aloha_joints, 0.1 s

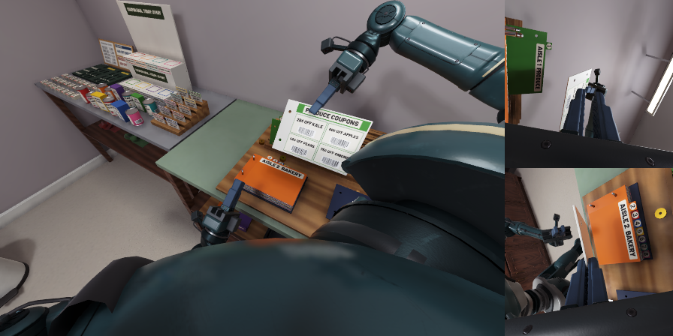R joints 76 100 -65 101 134 -92 -11, 331 -414 280, 9 64 -76, 34 -74 -58, 2. L joints 47 11 -108 91 75 58 -124, 334 -172 138, 37 -78 50, -22 45 86, 12. Torso joints 389. Base. Head -35 49. Camera 93 -45 514, 54 -38 -75, -58 -81 0
[0.815, 0.187, -1.884, 1.580, 1.313, 1.013, -2.172, 0.10, 1.331, 1.742, -1.133, 1.763, 2.339, -1.605, -0.199, 0.01, 0.389, 0.000, 0.000, 0.000, -0.619, 0.852]

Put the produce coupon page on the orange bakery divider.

[0.816, 0.183, -1.882, 1.577, 1.316, 1.009, -2.173, 0.10, 1.272, 1.664, -1.202, 1.771, 2.441, -1.493, -0.176, 0.00, 0.389, 0.000, 0.000, 0.000, -0.618, 0.851]
